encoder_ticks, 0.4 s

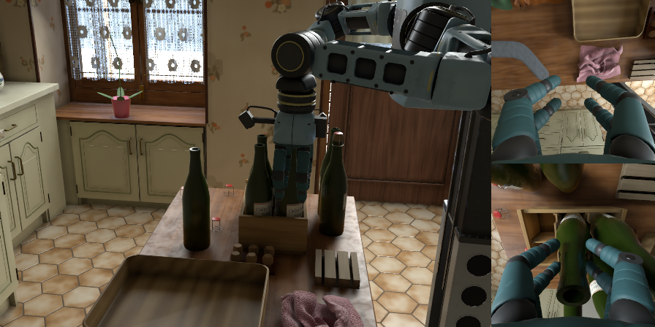R joints 87 49 -117 122 70 -66 -18, 360 -162 246, 2 0 -100, -10 99 0, 33, tips 19 -25 131, 19 25 131, -19 25 131, -19 -25 131. L joints 109 110 -107 127 -94 95 -74, 307 438 392, 0 0 -100, -3 -100 0, 33, tips 18 24 131, 19 -24 131, -19 -25 131, -19 25 131. Torso joints 872. Base. Camera 248 1240 724, 16 -93 -34, -98 -18 1
3033,2607,718,3435,2847,1296,1840,33,19,-25,131,19,25,131,-19,25,131,-19,-25,131,3289,3300,832,3494,974,3127,1207,33,18,24,131,19,-24,131,-19,-25,131,-19,25,131,872,0,0,2048

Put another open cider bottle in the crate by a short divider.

3112,2659,778,3505,2944,1212,1817,33,19,-25,131,19,25,131,-19,25,131,-19,-25,131,3289,3300,833,3494,974,3127,1207,32,19,25,131,19,-24,131,-19,-25,131,-19,25,131,872,0,0,2048
